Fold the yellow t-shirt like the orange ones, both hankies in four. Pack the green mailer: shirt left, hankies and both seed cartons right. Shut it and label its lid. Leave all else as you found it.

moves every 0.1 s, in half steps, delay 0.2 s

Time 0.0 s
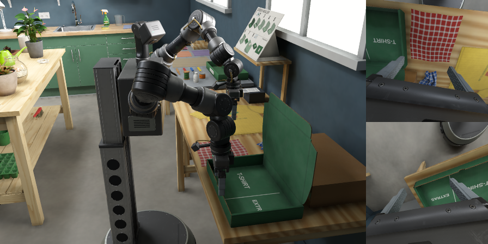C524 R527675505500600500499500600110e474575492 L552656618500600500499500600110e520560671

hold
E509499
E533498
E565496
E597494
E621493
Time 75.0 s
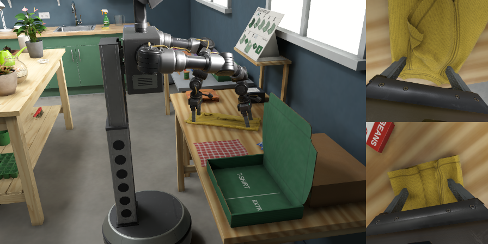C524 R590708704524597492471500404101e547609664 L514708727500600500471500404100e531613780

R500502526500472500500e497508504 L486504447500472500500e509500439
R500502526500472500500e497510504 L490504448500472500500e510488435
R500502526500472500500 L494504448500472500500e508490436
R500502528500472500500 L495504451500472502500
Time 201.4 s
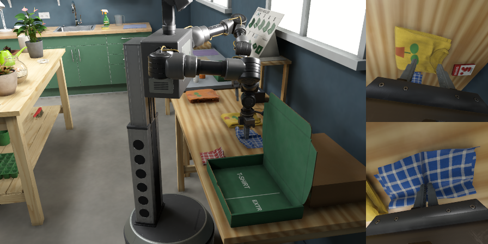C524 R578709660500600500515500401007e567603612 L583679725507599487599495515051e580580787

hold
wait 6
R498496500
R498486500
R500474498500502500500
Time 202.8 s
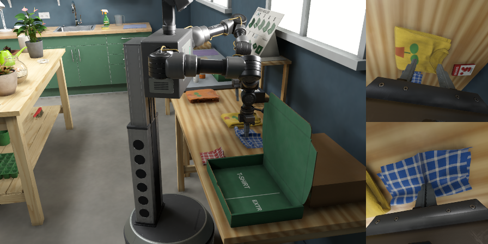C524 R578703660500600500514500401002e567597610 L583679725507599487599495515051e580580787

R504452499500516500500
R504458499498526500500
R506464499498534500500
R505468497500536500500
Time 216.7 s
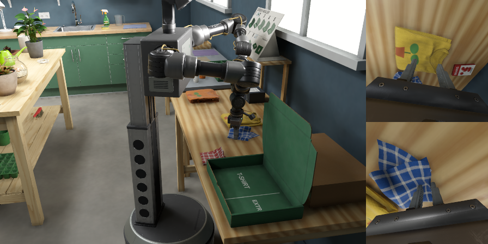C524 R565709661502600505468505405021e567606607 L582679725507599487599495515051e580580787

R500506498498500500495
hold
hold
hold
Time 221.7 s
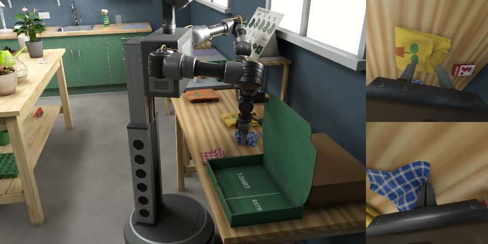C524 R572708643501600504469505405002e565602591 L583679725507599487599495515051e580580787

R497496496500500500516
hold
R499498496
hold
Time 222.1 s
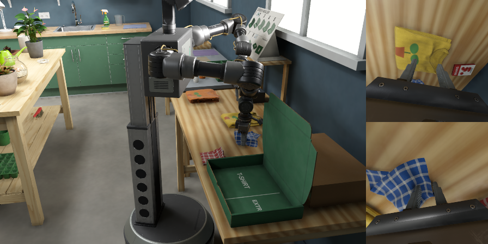C524 R572707643502600504469505405030e565601591 L583679725507599487599495515051e580580787

hold
hold
R500496500 L500500498500504498500
R500492500 L501500494500512498497
R500488500 L502502489500518498500
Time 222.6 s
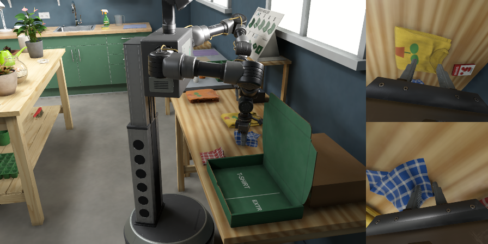C524 R572707642501600504469505405030e565601590 L583679725507599487599495514051e580580787

R500486500 L505502487500524498500
R500484500 L507504484499532496500
R500480500500500500503 L507504482499538496497
R500478500 L506504480501538496500
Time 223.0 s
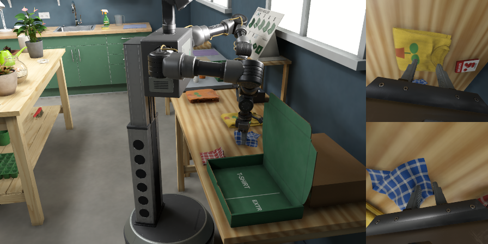C524 R572705642501600504469505405030e565599590 L583680723506599486600494500048e581581785

R500476500 L506504480501538496500
R500478500 L506504480499540496500
R500478498 L506504480499540496496e507498486
R500480498 L508504480499540496500e509496482
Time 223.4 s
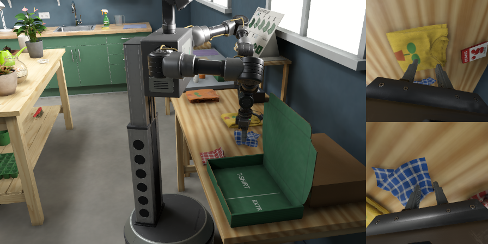C524 R572700642502600504469505405033e565595589 L585681719505599485596491472045e583582782

R502480498500502500500 L508504480499540496500
R504484497500510500500 L506504480499538496500
R505486497500518500500 L508504480501538494500
R503490495498528502500 L508504478500538492500
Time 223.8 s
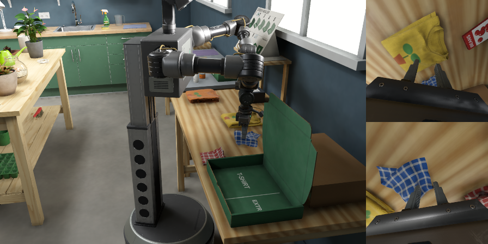C524 R572696642502600504467505406033e564592588 L586682715503598483583488446041e584582779

R503492493498534502503 L509504476500538492500
R503494495498538502500 L507506476498538492500
R505494495498538500500e500496502 L507506476498540492497
R505494495498538500500 L508506478498540492500
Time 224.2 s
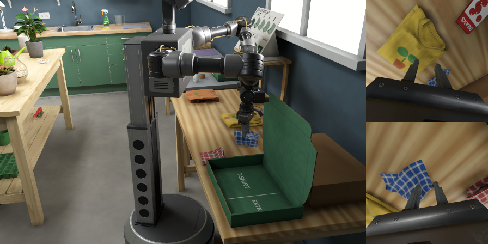C524 R573694641501600503449504414034e564592587 L588683710503598482565484426041e586583774

R505494495500538500500 L509506476500538492500e509496476
R505494493500540502500 L507506476500538492500e509498474
R506494491498538502500 L509504476500538492500e507500476
R507496493498538502500 L507504476498538492500e506502480
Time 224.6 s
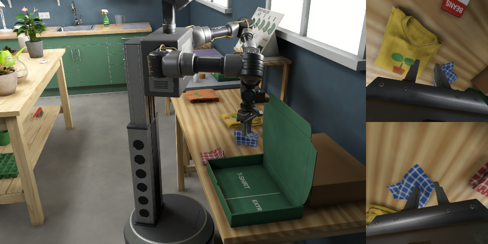C524 R574693640502600502427503432036e564592587 L590684705503598481540481410038e588583770

R505496497498538500503 L505506476498538492500
R505496495498538500500 L505506476498538492500
R505498495498538502500 L507506476498538492500
R507498494500538502500 L507506476498538492500
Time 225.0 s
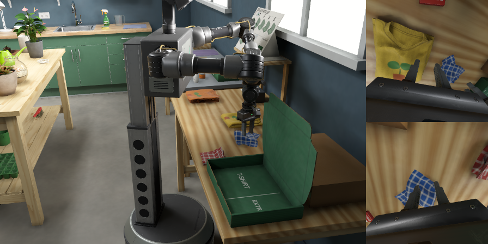C524 R575692639501600501412501452036e564592586 L591685701503598480517479404038e589583766

R507498494500538500500 L505506474500540492500
R507498496502538500500 L505506474500538492500
R506500499504538499500 L507506474500536490500
R506500499505540497500e495504487 L507506472500536490500e506498468
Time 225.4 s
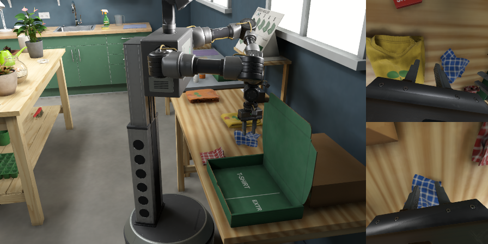C524 R577691637500600500402500481039e563594585 L593687695503598478484479404038e591584761

R508500500505540497500 L507506472500536490500e505496466
R508500500507538496500 L507506472500534490500
R508500500507538496500 L504508471500534490500
R508502500507538496500 L504508471500534490500e504514481
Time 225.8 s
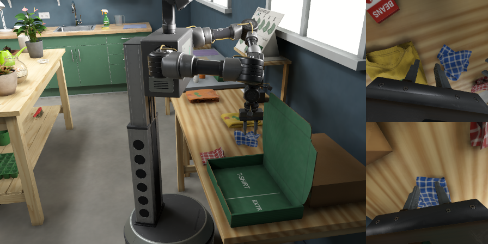C524 R579692637503600504400502509039e562596582 L594688689504597478459481411038e592584754

R510504500507538496500 L505508473500534490500e504522487
R510504500507538496500 L505506473500534490500e503518485
R510502500507538496500 L504506471500536490500e503506477
R509502502507538496500 L506506470500536490500
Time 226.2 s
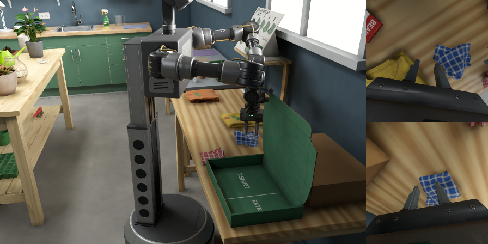C524 R580692637506600508406503533039e561598579 L595689684505597477439484422038e593587751

R509502502507540494500 L504508471500536492500
R509504502507540494500 L504508471500534492500
R510504500507538496500 L505506473500534490500
R510504500507538496500 L505506473500534490500
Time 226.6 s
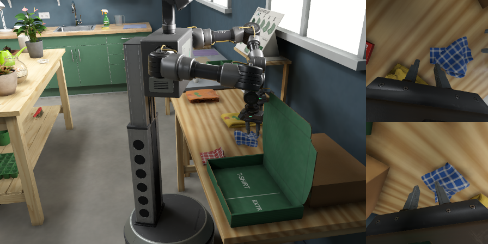C524 R582693638513599510421504561039e560601576 L596691677505597475418490443038e593588744

R510502500507538496500 L505508473500534490500
R508502500507534496500 L503506475500530492500
R506502501505528497500e499502496 L502506479500526492500
R504502501504520497500 L503504483499518494500
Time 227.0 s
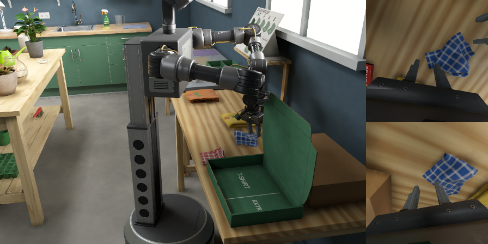C524 R584693638517598511438502578039e559604575 L597692672506596474408496462038e593588740

R504500501504514497500 L502502489499512496500
R502500502502508500500 L501500496500506498500
hold
hold
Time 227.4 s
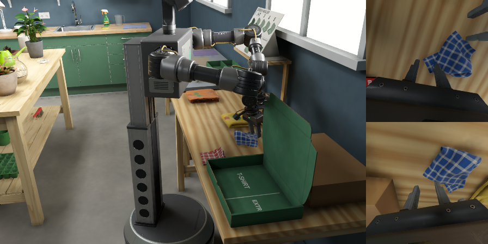C524 R586694638521597511451500587039e559604574 L598693669506596473403500475038e593589737

hold
R500504500 L500504500
R500508500 L500508498
R500514500e500502500 L500514498e500522502
R500518500e498512500 L502518498e501530504
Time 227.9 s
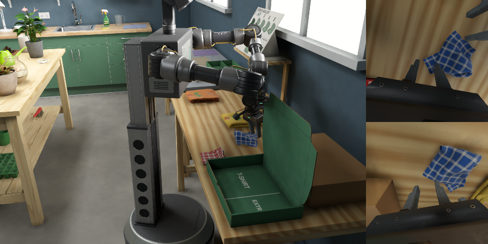C524 R586694638521597511452500588039e559605574 L598694668507596473403500476038e593590736

R498522500e498514500 L502522498e500530500
R498526500e496524501 L502526498
R500528500e496526501 L501528496
R500528498e496524501 L501528496
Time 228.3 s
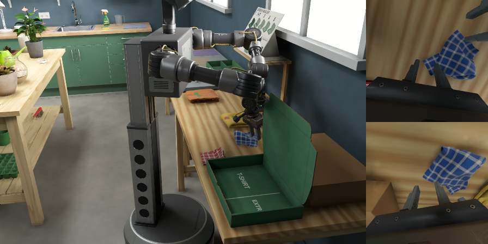C524 R586698638521597511452500588039e559608575 L598698668506596473403500476038e593595736

R500528500e496522503 L501530496
R500528500e496520501 L501530496
R500524500e499514504 L500524498
R498522500 L500520500
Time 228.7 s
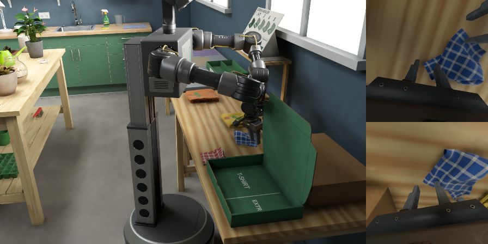C524 R586704638521597511452500588039e558612575 L598703667506596473403500476038e593599735

R500516500 L500514500
R500510500 L500510500
R500504500 L500506500
hold
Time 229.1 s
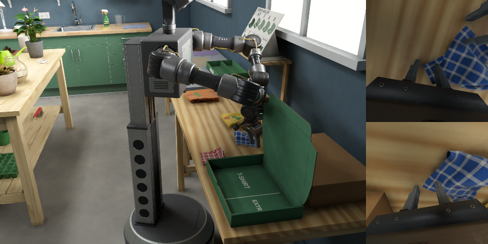C524 R586708638521597511452500588039e558615576 L598708667506596473403500476038e593603734

hold
R500504500500500500496 L500504500500500500494
hold
hold
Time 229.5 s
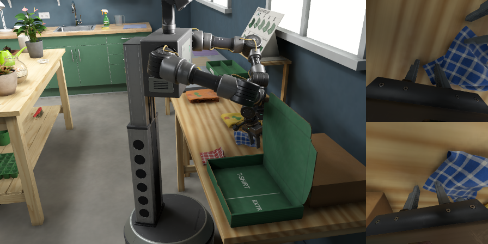C524 R586708638521597512452500588039e558615576 L598708667506596473403500476038e593603734

hold
R500502498500500500495 L500504500502500500496
hold
hold
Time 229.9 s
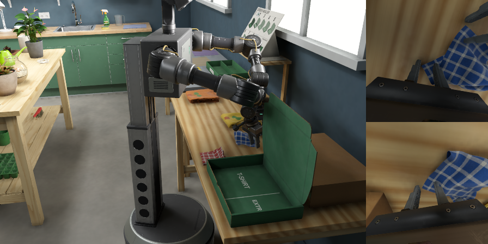C524 R586708638521597512452500588030e557615575 L598708667506596473403500476028e593603734

L502504502500500500500
hold
L500504502500500500497
L500504500500500500509
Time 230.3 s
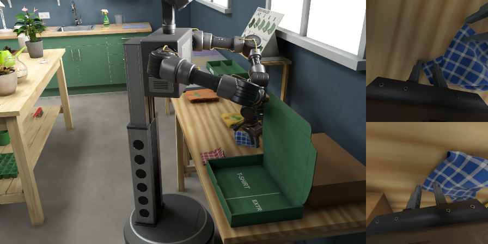C524 R585708638521597512452499588030e557615575 L598708667506596473403500477028e593603734

hold
R502504500498500500495 L500504502500500500497
L500504502500500500496
hold
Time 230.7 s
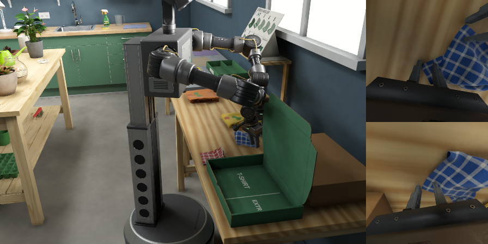C524 R586708638521597512452500588030e557615576 L598708667506596473403500477027e593603734

hold
hold
R500502498500500500495 L500504500502500500493
hold
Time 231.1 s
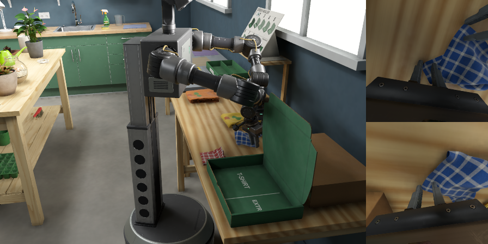C524 R586708638521597512452500588025e558615576 L598708667506596473403500477023e593603734

hold
hold
L502504502
hold
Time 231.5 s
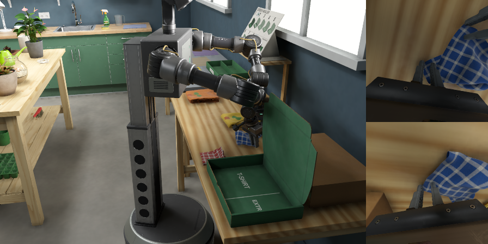C524 R586708638521597512452500588020e557615576 L598708667506596473403500477016e593603734

hold
hold
L500504502500500500503
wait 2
L500504500500500500497
hold
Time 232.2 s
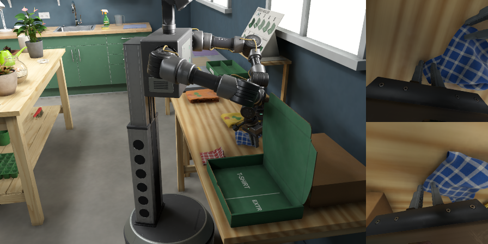C524 R586708638521597512452500588020e557615576 L598708667506596473403500477019e593603734

hold
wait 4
L500504502500500500503
hold
hold
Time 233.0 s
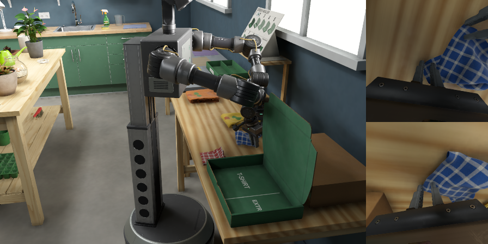C524 R586708638521597512452500588020e557615576 L598708667506596473403500477016e593603734

hold
L500504500500500500497
hold
hold
hold
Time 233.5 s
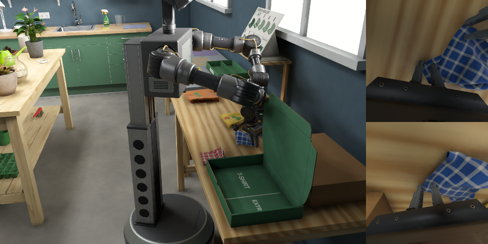C524 R586708638521597512452500588020e557615576 L598708667506596473403500477016e593603734

hold
hold
hold
L500504502502500500503
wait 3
L500504500500500500497
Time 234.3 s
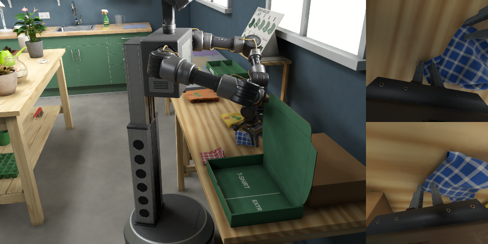C524 R586708638521597512452500588020e557615576 L598708667506596473403500477019e593603734

hold
hold
hold
hold
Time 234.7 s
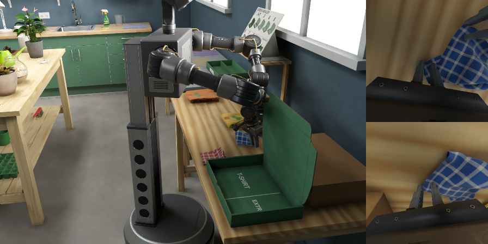C524 R586708638521597512452500588020e557615576 L598708667506596473403500477016e593603734

hold
L500504502500500500503
hold
hold
L500504500500500500497
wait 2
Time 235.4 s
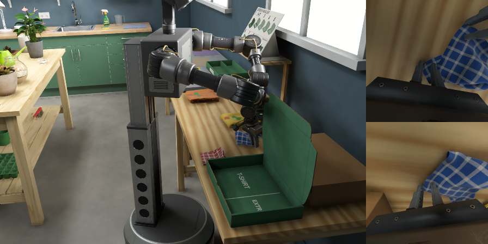C524 R586708638521597512452500588020e557615576 L598708667506596473403500477019e593603734

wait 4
L500504502500500500503
R500504500500500500492 L500504502500500500497
hold
hold
hold
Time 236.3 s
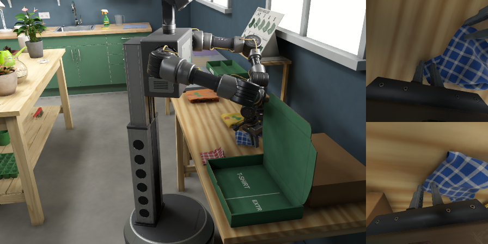C524 R585708638521597512452500588018e557615575 L598708667506596473403500477013e593603734

R502504498498500500497 L500504502502498500496
hold
hold
R502502500500500500500
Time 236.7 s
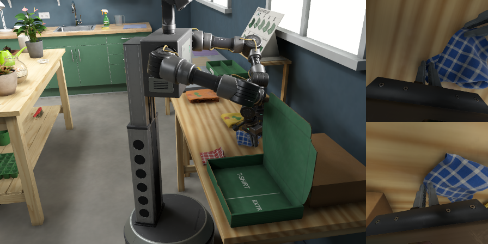C524 R585708638521597512452500588008e558615576 L598708667507596473403500476008e593603734

R502502500500500500497 L502504500500500500497
hold
R500504498500500500505 L500504500500500502505
hold
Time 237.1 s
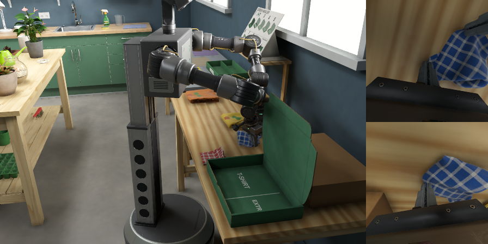C524 R586708638521597512452500588002e558615576 L598708667507596473403500476002e593603734

R500504500500500500495
L500504502500500500495
hold
hold
